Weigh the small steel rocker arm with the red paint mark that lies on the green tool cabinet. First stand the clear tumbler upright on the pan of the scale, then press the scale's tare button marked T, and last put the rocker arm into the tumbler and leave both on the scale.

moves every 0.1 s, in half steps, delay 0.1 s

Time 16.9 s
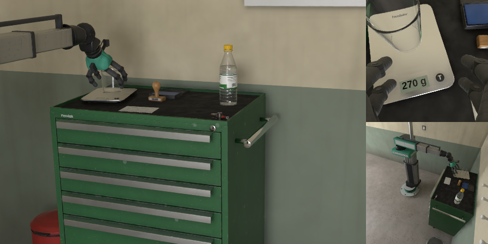C515 R430609810524579557592500460095t519444647i518555647m482556647r482444647e403560754

R500500500
hold
R508504500494498497500t500509500i500493500m500492500r500508500
R524514501486494492500t500513500i500489500m500488500r500512500
R538520503477492489500i500488500m500488500r500512500
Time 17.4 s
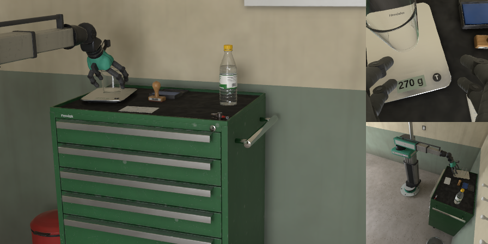C515 R431609810525580554592498461087t519449647i518552647m482552647r482448647e404560754

R545520502473492488500i500488500m500488500r500511500
R545518499471492487500t500503500i500495500m500495500r500505500
R544516497473492488500t500503500i500495500m500495500r500505500
R534512499479494491500t500495500i500498500m500498500r500502500
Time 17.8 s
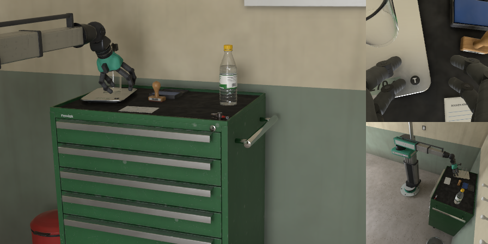C515 R441614810530587539593482469067t519458647i518541647m482540647r482459647e410560763

R517506500t500503500i500487499m500488499r500512499
Rt500502500i500498500m500498500r500502500
R499500499500500500500t500511499i500490499m500490499r500510499
Rt500503500i500505500m500505500r500495500
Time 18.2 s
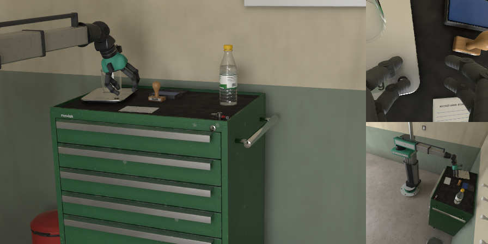C515 R445615809531589534593477473058t519460647i518534647m482534646r482466646e413560767

hold
R500502500
R500504500
R500504500
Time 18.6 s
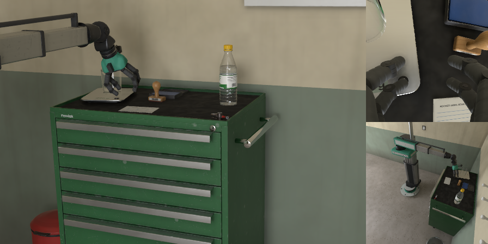C515 R444615809531589534593477473059t519462647i518537646m482538646r482462646e413560767

R500506500
R500508500
R500510500
R500508500
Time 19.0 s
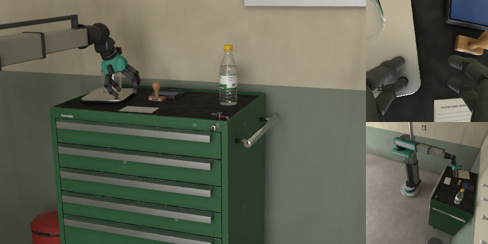C515 R444617809531589534593477473059t519462647i518538646m482538646r482462646e413562767

R500508500
R500510500r500500501
R501500501e500498500
R504496498
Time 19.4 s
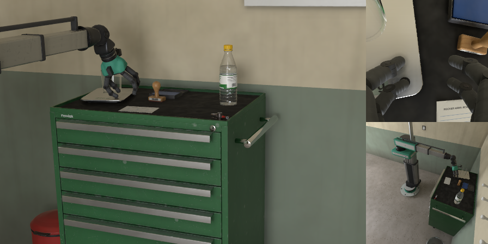C515 R444618810531589534594478472059t519462647i518538646m482538646r482465644e413564767

Rr500496502
Rr500497502
Rr500496502
R501498501
R501488501e499486501
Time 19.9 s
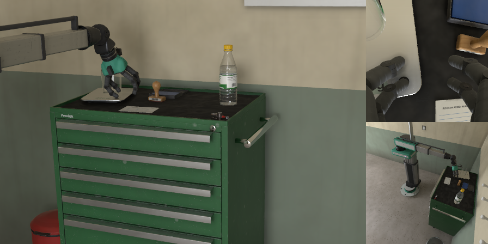C515 R444617809531589534594478472060t519462647i518538646m482538646r482464646e413563767

R501472501r500495501e499472499
R500460500e499462499
R500462500r500501499e499462499
R500476500e500476500
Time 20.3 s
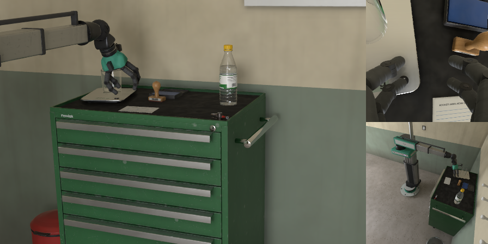C515 R444613809531589534594478473060t519462647i518538646m482538646r482460648e413558767

Rr500502499
hold
hold
hold
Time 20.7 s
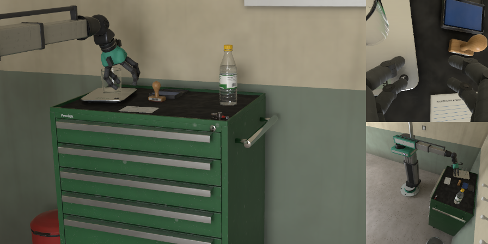C515 R444609809531589534594477473060t519462647i518538646m482538646r482462647e413555767

R522496488500492494500t500503500i500497500m500497500r500503500
R549492475501482487500t500512500i500488500m500488500r500512500
R571486460501476482500r500512500
R582484451499472477500t500512500i500488500m500488500r500512500
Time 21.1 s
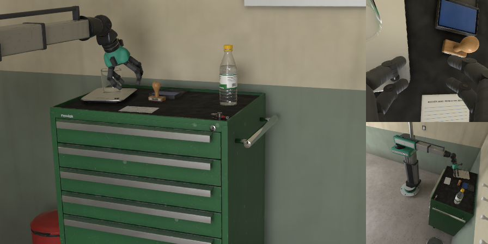C515 R450608807533587536594473479052t519466647i518535647m482535646r482465647e417555763

R586484444498470476500t500505499i500494499m500494499r500507498
R586484441496470475500t500516495i500478493m500479493r500522492
R586486441492472476500t500502499i500497499m500498499r500503499
R585492440488474478500t500510497i500486496m500486496r500514496
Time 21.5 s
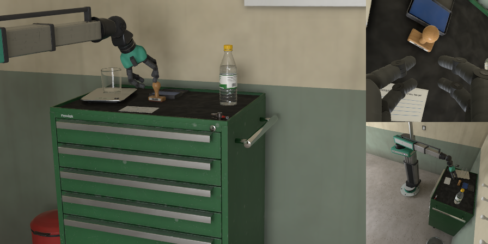C515 R468605795539582543590457500024t519480645i518520645m482520645r482480645e429555748

R586502438481472482500t500494503i500508504m500507504r500492504
R585510437474472487500i500507503m500506503
R582516437471472492500
R579522437469472498500
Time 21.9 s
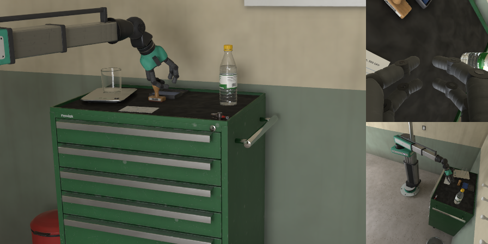C515 R485604783541581541582447522017t519483645i518515645m482516645r482485644e445555738

R577528436465472505500
R575530433464470512500
R570530432464466518500
R567526429464466524500
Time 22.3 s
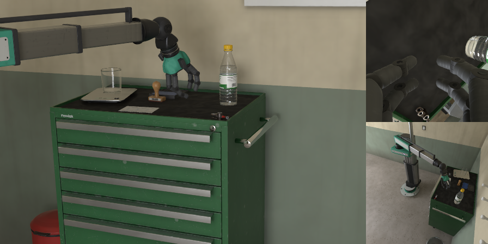C515 R503611766531591527573459555027t519479647i518522647m482522646r482479646e466555733

R562520429467466526500
R556514432472466526500
R545508441479470525500
R534504455485478522500
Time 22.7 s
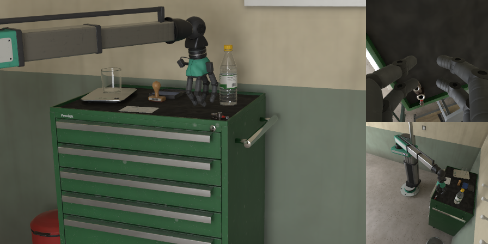C515 R516616750508599509560488579027t519479647i518522647m482522646r482479647e492555729

R518500475492488512500
hold
hold
hold
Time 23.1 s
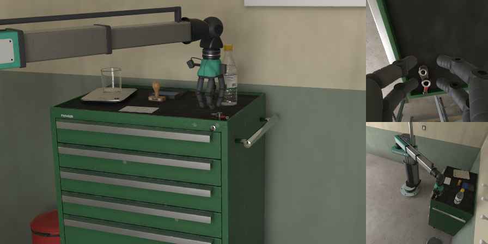C515 R521616743497600503552499586027t519479647i518522647m482522646r482479647e502555727

hold
hold
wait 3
R498500496494484503500
R497500492490472505500
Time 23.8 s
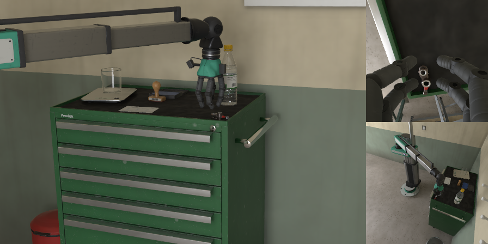C515 R520616743497600502552499585027t519479647i518522647m482522646r482479647e502555727

R497500494493480504500
hold
hold
hold
R500504500
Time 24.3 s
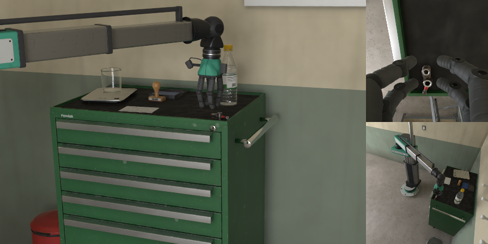C515 R520616742495600497540505592027t519479647i518522647m482522646r482479647e503555729

R500518500e499518501
R500532500e499532501
R500540500e497540500
R500536500e500536500
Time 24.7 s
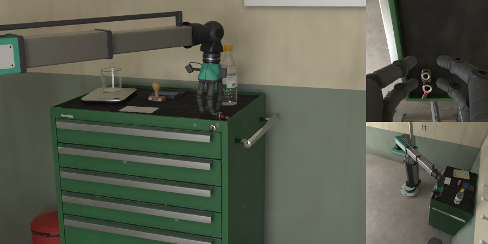C515 R520621742495600497540505592027t519479647i518522647m482522646r482479647e503558729

R500524500e500524500
hold
hold
hold
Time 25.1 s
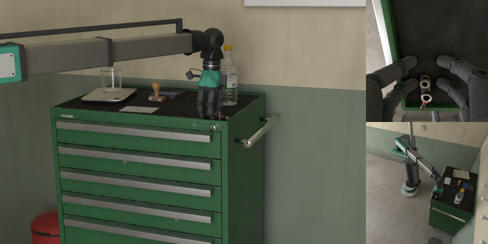C515 R520625742495600497540505592027t519479647i518522647m482522646r482479647e503564729

hold
Rm500491500r500508500
Rm500482494r500518494
Rm500482493r500518493
Rm500483492r500517492
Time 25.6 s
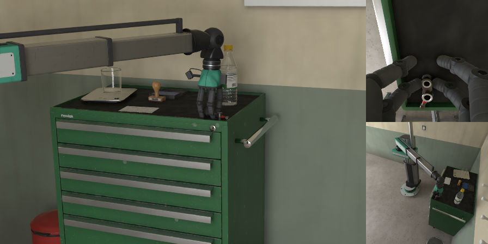C515 R520625742495600497540505592027t519479647i518522647m482514646r482485646e503564729

Rm500483492r500517492
hold
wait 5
R500500497
hold
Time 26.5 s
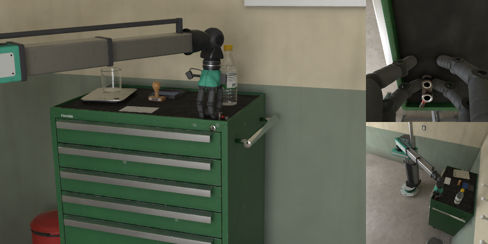C515 R520625742495600497540505592027t519479647i518522647m482513644r482487644e503564729

hold
hold
R500494500
R500482500e499482501
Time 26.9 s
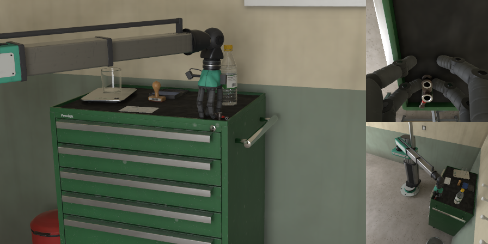C515 R520625742495600497540505592027t519479647i518522647m482513644r482487644e503564729

R500466500e499468501
R500454500e500458503
R500448500e500456503
R500454500e499456501
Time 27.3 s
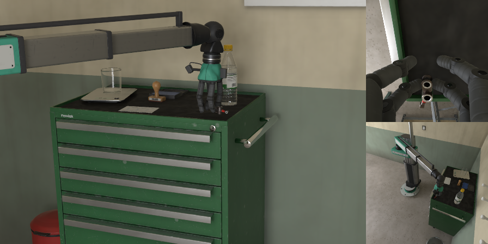C515 R520620742495600497540505592027t519479647i518522647m482513644r482487644e503557729

R500464500e499464501
hold
hold
hold
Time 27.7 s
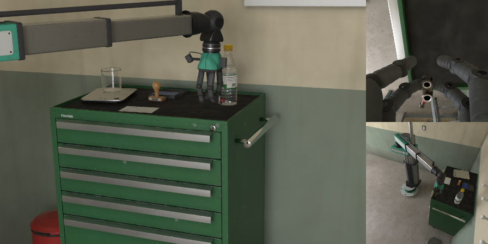C515 R520611742495600497540505592027t519479647i518522647m482513644r482487644e503550729

R500500500
hold
R499500504500502497500
R492500526507510490500
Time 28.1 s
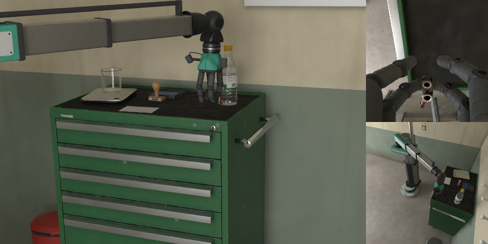C515 R520611742495600497540505592027t519479647i518522647m482513644r482487644e503550729

R482498551516518480500
R471494577525526471500
R463488592532532469500
R459480593537532472500
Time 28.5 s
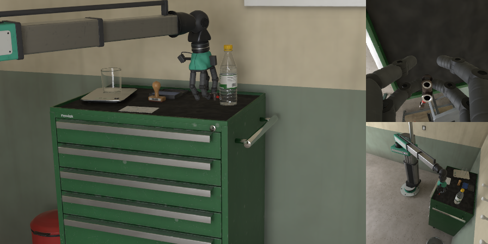C515 R516611755512599510553485583027t519479647i518522647m482513644r482487644e492550733

R456470590542532473500
R452462589543530478500
R447458585545528482500
R444456579546526486500
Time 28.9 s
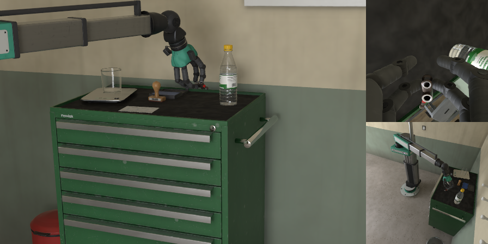C515 R507604776535588534565452559027t519479647i518522647m482513644r482487644e470550738

R440454575546524492500
R435454571544522497500
R431454570542520502500
R428456567543518504500
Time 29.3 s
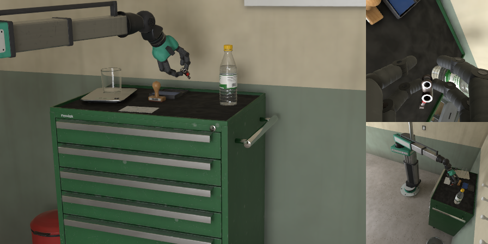C515 R494594793547571553570434527027t519479647i518522647m482513644r482487644e451550741

R425460564541518509500
R421464563541516514500
R418468563537514519500
R420474562535514522500
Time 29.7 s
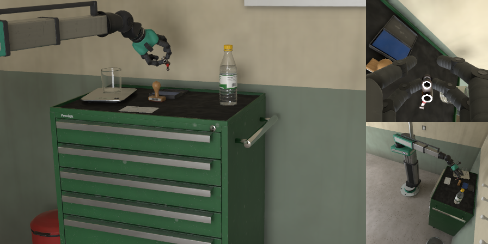C515 R477585808549557566577437497027t519479647i518522647m482513644r482487644e434550747

R417480562532512525500
R414486562528512529500
R413492560525512532500
R413494560524512533500
